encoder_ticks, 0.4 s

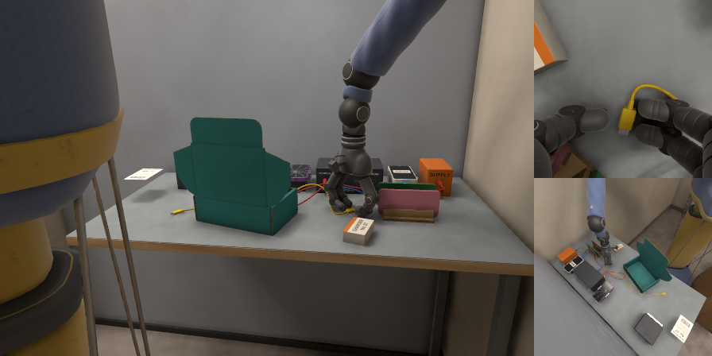R joints 77 103 -120 110 -49 -11 78, 285 -749 8, -1 1 -100, 97 25 0, 27, tips 0 -26 159, 15 25 160, -15 24 160. Torso joints 846. Base. Camera -478 -249 400, 90 -31 -31, -34 -94 -5
2930,3223,677,3301,1494,1925,2933,27,0,-26,159,15,25,160,-15,24,160,846,0,0,2048

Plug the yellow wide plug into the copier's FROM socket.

2930,3226,681,3302,1490,1926,2933,26,0,-25,159,15,23,160,-15,24,160,846,0,0,2048
